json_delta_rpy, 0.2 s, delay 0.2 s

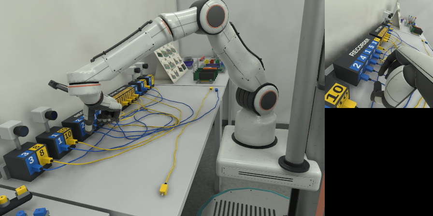R 630 232 58, 36 -6 -93, 2 -100 8, 7, tips 25 46 154, 25 88 156, 9 61 105, -14 57 93, -30 55 84. Base. Camera 86 891 429, 35 -87 -36, -94 -34 -8

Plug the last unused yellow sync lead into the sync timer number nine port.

{"arm": {"position": {"x": -26.6, "y": 14.1, "z": 1.3}, "rotation": {"roll": 0.6, "pitch": 0.5, "yaw": 8.1}}}
